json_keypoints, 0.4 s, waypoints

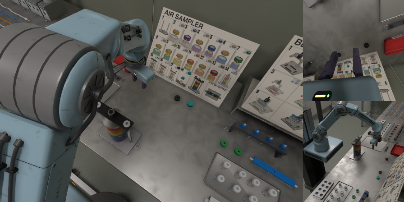R 596 132 163, 0 0 -100, 17 99 0, 39. Base. Camera 285 -125 664, 45 26 -86, 55 -83 4
{"arm": {"points": [595.8, 131.3, 283.1, 590.9, 102.5, 163.0, 600.8, 160.8, 163.2]}, "base": [0.0, 0.0, 0.000]}

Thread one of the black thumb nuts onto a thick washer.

{"arm": {"points": [664.3, 167.3, 222.5, 678.0, 140.6, 102.7, 652.1, 193.8, 102.4]}, "base": [0.0, 0.2, 0.000]}
